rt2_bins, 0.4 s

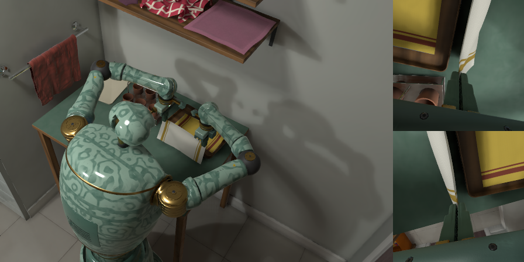R 511 -103 130, 1 0 -100, 100 0 1, 2. L 513 131 131, 0 3 -100, -100 1 0, 2. Base. Camera -454 -639 1455, 57 34 -75, 59 -80 8

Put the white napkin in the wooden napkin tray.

0 180 128 117 129 121 127 255 180 128 117 137 120 128 255 128 128 128
